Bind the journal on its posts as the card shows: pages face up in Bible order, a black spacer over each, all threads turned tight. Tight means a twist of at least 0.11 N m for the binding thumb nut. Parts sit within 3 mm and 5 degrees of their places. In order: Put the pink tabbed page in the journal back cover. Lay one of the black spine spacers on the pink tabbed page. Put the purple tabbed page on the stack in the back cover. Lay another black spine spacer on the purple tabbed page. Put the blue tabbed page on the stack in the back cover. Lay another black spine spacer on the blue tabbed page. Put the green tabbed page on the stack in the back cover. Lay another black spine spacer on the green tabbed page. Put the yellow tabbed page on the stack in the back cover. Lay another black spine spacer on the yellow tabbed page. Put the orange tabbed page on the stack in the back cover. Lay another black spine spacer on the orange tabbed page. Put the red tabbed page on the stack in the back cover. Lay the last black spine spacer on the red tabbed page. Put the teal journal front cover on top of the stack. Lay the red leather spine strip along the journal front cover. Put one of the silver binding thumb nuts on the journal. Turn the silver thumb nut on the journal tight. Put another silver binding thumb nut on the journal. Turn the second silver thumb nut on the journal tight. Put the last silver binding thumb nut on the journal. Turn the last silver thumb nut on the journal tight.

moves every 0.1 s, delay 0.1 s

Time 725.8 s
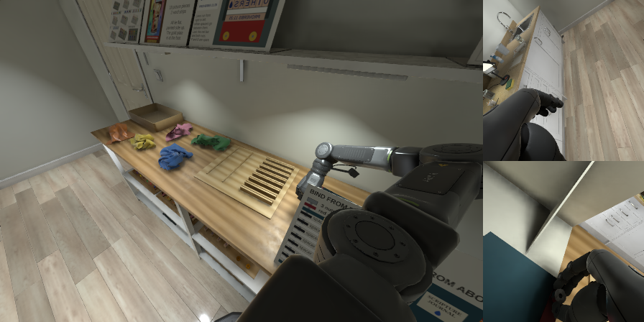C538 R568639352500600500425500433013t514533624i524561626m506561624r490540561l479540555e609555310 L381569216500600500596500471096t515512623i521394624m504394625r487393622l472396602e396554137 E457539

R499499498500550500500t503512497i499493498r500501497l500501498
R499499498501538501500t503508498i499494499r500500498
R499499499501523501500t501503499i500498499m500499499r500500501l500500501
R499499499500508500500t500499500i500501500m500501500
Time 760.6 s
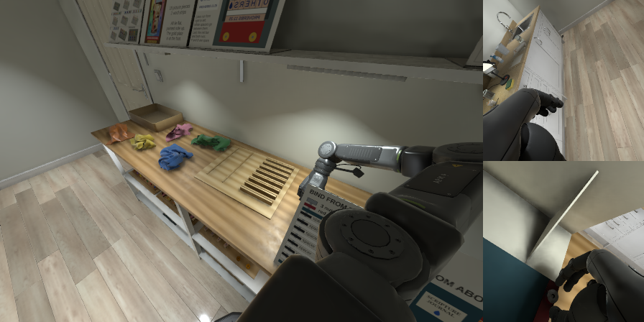C538 R568635348500600501436501423028t515525624i524568625m506568625r490540566l478539559e609552309 L381569216500600500596500471096t515512623i521394624m504394625r487393622l472396602e396554138 E457539

R499499500500492500500
R499499500500492500500
R499499499500492500500
R499500499500492500500
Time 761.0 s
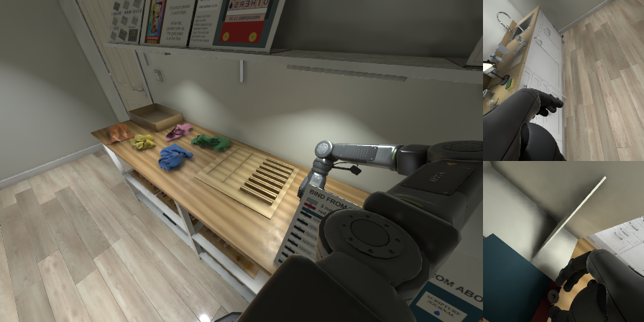C538 R568635348500600501444500417028t515525624i524568625m506568625r490540566l478539559e608553310 L381569216500600500596500471096t515512623i521394624m504394625r487393622l472396602e396554137 E457539

R499500499500492500500
R500499500500492500500
R500500500500492499500
R499504500500494499500
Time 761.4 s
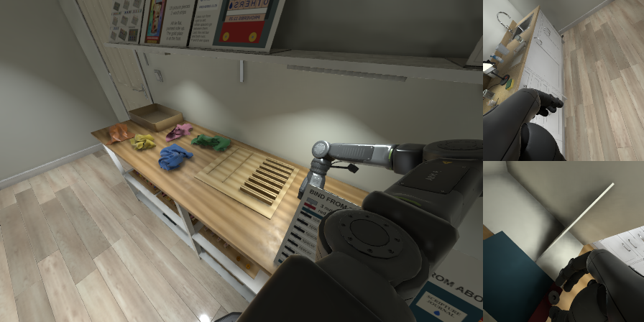C538 R568635348500600501453500412028t515525624i524568625m506568625r490540566l478539559e608553312 L381569216500600500596500471096t515512623i521394624m504394625r487393622l472396602e396554137 E457539

R499508499500496500500
R499509500
R499508500
hold
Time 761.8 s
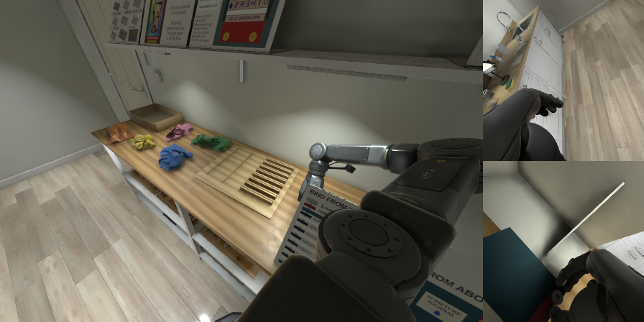C538 R568638347500600501459501409028t515525624i524568625m506568625r490540566l478539559e607553314 L381569216500600500596500471096t515512623i521394624m504394625r487393622l472396602e397554137 E457539

hold
hold
Rt500501500i500497500m500498500
Rt500504500i500495500m500495500
Ri500495500
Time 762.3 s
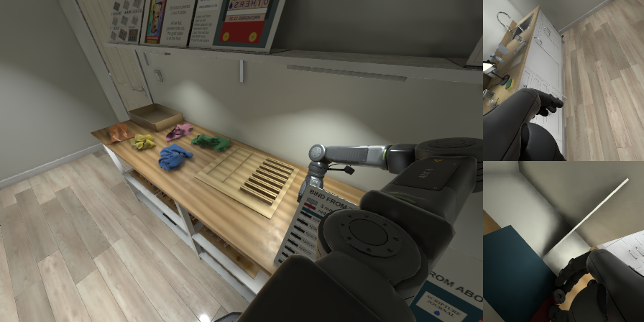C538 R568639348500600501459501409026t515526624i524567625m506567625r490540566l478539559e606553314 L381569216500600500596500471096t515512623i521394624m504394625r487393622l472396602e397554137 E457539

Ri500495500m500495500
Rt500503500i500495500m500495500
Rt500503500i500495500m500495500
Ri499500500m500495500
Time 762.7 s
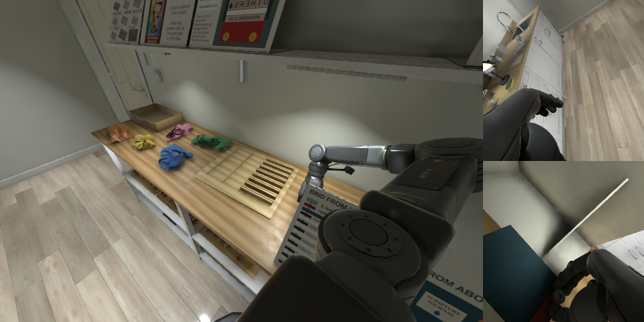C538 R568639347500600501459501409016t515530624i524562626m506561625r490540566l478539559e606553314 L381569216500600500596500471096t515512623i521394624m504394625r487393622l472396602e397554137 E457539

Rt500499500i499498499m500500499
R500500501t501510498i499493498m500496498r500500499l501500499
Rt502518494i499489496m499492496r500500497l501500497
Rt502519494i498489496m499491496
Rt502518494i498488496m499490496r500500497
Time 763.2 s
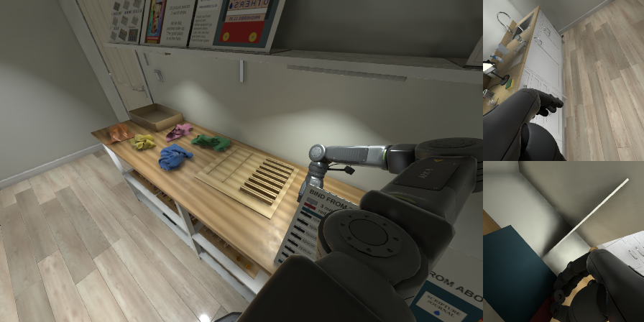C538 R568639348500600501459501409013t515532624i524560626m506559625r490540565l479539558e606553314 L381569216500600500596500471096t515512623i521394624m504394625r487393622l472396602e397554138 E457539

Rr500500497l501500498
Rt503518494l501501498
Rt503519493r500500497l500500498
Rt503520493i497488496r500500497l500500498
